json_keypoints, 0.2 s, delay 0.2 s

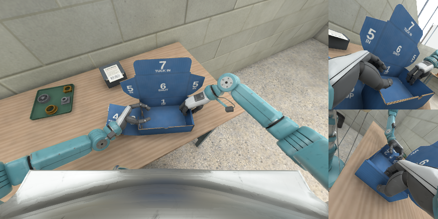R 416 -118 44, -1 9 -100, -9 99 9, 10, tips 15 36 123, 21 61 124, 4 62 124. L 396 76 72, 13 -95 -28, -98 -9 -15, 34, tips 18 -24 124, 21 -72 125, 6 -73 125. Base. Head 0 60. Camera 117 0 595, 50 0 -87, 0 -100 0
{"right": {"points": [417.8, -129.6, 163.1, 417.6, -133.3, 42.2, 414.9, -103.7, 45.0], "thumb": [15.3, 36.5, 122.7], "index": [20.7, 61.1, 124.1], "middle": [3.9, 61.6, 123.8]}, "left": {"points": [380.3, 190.4, 105.2, 369.5, 73.8, 67.8, 422.5, 78.7, 76.0], "thumb": [18.0, -23.5, 123.8], "index": [21.1, -71.9, 124.9], "middle": [5.9, -72.7, 124.7]}, "base": [0.0, 0.0, 0.000], "head": [0.001, 1.048]}

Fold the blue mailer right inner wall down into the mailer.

{"right": {"points": [416.7, -101.0, 159.2, 418.0, -127.2, 41.6, 416.3, -107.5, 38.9], "thumb": [18.4, 61.1, 111.3], "index": [20.2, 43.7, 117.3], "middle": [4.0, 53.7, 121.3]}, "left": {"points": [379.5, 191.3, 95.9, 367.6, 74.3, 59.5, 421.7, 79.3, 66.9], "thumb": [15.0, -22.3, 123.8], "index": [21.1, -72.0, 124.9], "middle": [3.9, -72.2, 124.6]}, "base": [-0.1, 0.1, 0.000], "head": [-0.002, 1.048]}
